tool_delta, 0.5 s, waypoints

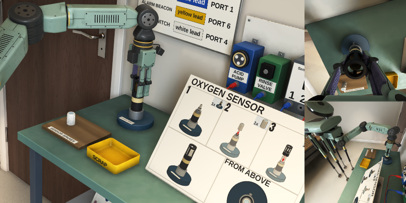R 13 560 1327, 0 100 0, 59 0 -81, 40. Base. Camera 688, 4 41 91, 99 -11 0

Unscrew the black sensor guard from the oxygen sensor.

R501500500500499376491 B500500500
